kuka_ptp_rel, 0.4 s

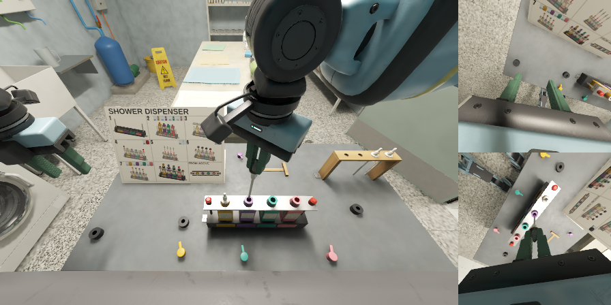R joints 136 24 -86 116 113 -93 -47, 365 -53 1095, 1 0 -100, 65 76 0, 11. L joints 127 76 -84 124 -77 102 -122, 381 357 1055, 1 -1 -100, 15 -99 1, 52. Torso joints 427. Base. Head 0 48. Camera 182 0 1334, 67 0 -74, 0 -100 0

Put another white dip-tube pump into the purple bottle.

R: PTP_REL {A1 -3.70, A2 0.28, A3 -4.09, A4 2.79, A5 -5.47, A6 4.07, A7 1.07}
R: GRIP(8.3)
L: PTP_REL {A1 -0.11, A2 0.03, A3 -0.07, A4 0.03, A5 -0.08, A6 -0.09, A7 -0.02}
